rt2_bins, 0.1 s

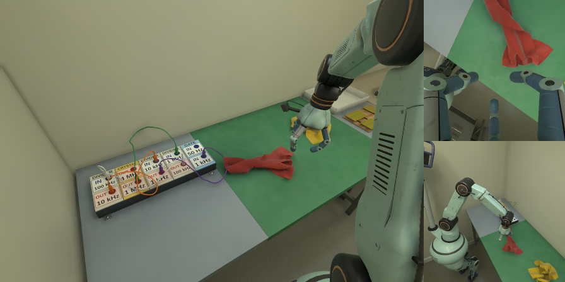R 195 -394 194, 5 13 -99, -31 -94 -14, 62, tips 0 -39 141, 34 19 141, -34 19 141. Base. Camera 136 206 671, 43 -62 -66, -81 -58 1

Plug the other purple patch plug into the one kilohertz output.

0 127 129 129 128 128 128 143 128 128 128 128 128 128 128 128 128 128 128 128
